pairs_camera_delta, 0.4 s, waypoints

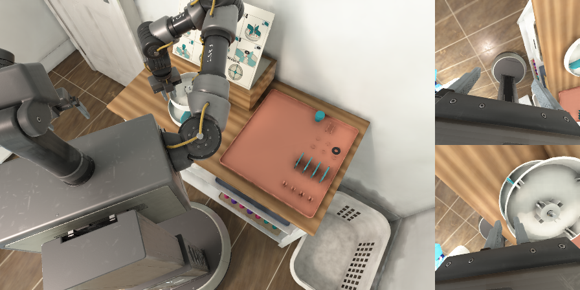R -190 -198 1038, 3 42 91, 89 -42 17, 26. L -489 -80 850, 6 45 89, 93 -34 11, 110. Base. Camera 1003, -6 -45 -89

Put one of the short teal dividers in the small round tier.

R: position x=+66 y=+2 z=-42 rotation rx=-0.7 ry=-2.5 rz=-5.9 | L: position x=+1 y=+0 z=+0 | base forward=+0 left=+0 turn_left=+0.0
